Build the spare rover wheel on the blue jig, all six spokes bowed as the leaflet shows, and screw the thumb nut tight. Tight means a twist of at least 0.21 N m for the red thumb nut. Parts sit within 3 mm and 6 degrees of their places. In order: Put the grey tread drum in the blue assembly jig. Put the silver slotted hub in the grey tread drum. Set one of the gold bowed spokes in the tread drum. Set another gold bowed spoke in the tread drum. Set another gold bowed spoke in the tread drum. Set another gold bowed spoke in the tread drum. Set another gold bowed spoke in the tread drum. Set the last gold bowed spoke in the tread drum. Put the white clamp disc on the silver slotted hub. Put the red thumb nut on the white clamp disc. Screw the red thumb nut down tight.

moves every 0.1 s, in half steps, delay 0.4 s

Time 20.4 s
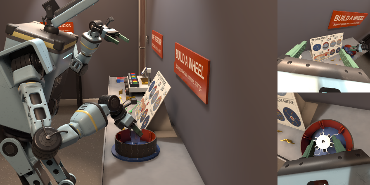C515 R499634574553576538558500418055e419612498 L478545712580542457452499412110e400590750

R502510498
R502510500
R502510500
R502510498
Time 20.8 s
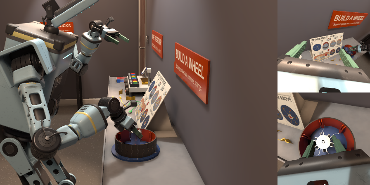C515 R499636574553576538558500418055e418613498 L479545712580542457452499412110e400590750

R500510498
R502512498
R502512498
R502510498
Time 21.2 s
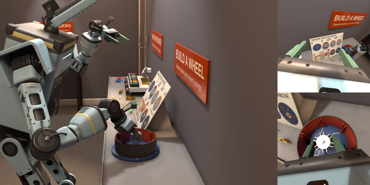C515 R499639574553576538558500418055e417613499 L478545712580542457452499412110e400590750

R502510498
R502510498
R502510498
R502508498
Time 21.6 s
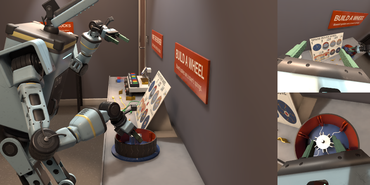C515 R499641574553576538558500418055e416614499 L478545712580542457452499412110e400590750

hold
R500500500
hold
hold
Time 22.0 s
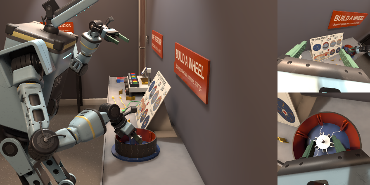C515 R499643574553576538558500418055e416614499 L478545712580542457452499412110e400590750

hold
hold
hold
R502500500500500500515
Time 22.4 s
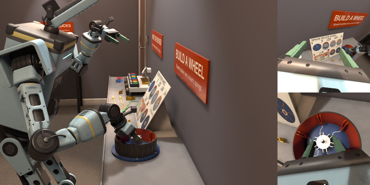C515 R499643574554576538558500418055e416615499 L479545712580542457452499412110e400590750

hold
R500500500
hold
hold
hold
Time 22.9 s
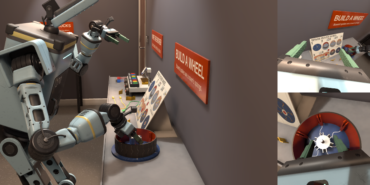C515 R499643574553576537558500418070e416615499 L479545712580542457452499412110e400590750

R500480500
R500456502
R500430508500498500500
R497422522500492500495
R492446556500480500500
R489482588500470502495
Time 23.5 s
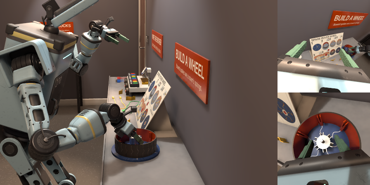C515 R499640574554576538558500418070e417614499 L479545712580542457452499412110e400590750

R488508604500464502500
R485520607500462500496
R485524607500464500500
R486524605502464500496
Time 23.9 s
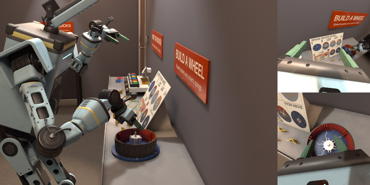C515 R498627585548576544568500427060e427612504 L479545712580542457452499412110e400590750

R484524605502464502500
R484524603500464502495
R486522603500462500500
R484524603502462500496
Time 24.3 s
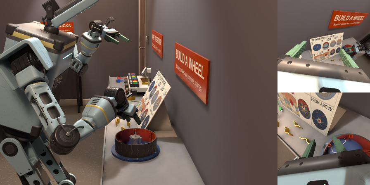C515 R494632609534576556586500448052e435615517 L479545712580542457452499412110e400590750

R484524601502464500500
R485522597500468500500
R487516581500472500500
R488512563502478500497
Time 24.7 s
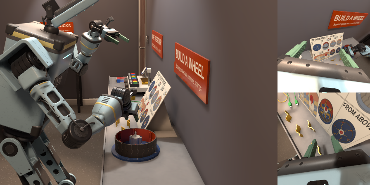C515 R491636629519576562596500471043e443615532 L479545712580542457452499412110e400590750

R493510541502484500500
R496506526500490500500
R499502512
hold
